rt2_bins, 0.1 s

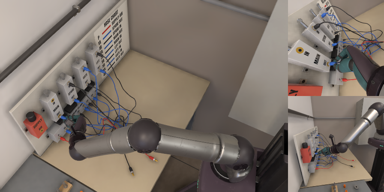R 758 -55 190, 89 -25 -39, -35 -92 -20, 0, tips 9 41 124, 15 59 127, 6 44 69, -10 41 60, -22 40 55. Base. Camera 244 508 1280, 16 -57 -80, -96 -27 0

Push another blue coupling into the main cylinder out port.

0 129 128 128 128 128 128 255 128 128 128 128 128 128 128 128 128 128 128 128 128 128 128 128 128 128
